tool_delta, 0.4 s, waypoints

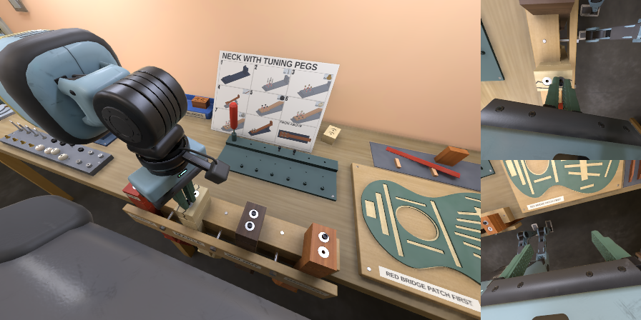R 403 142 -39, 0 100 0, 94 0 -34, 110. L -108 315 175, -1 100 0, -57 -1 -82, 9. Base. Head 20 48. Camera 444, 0 74 67, 100 0 0

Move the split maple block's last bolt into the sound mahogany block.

R500500500 L501500474500500500491 B500500500 E500500
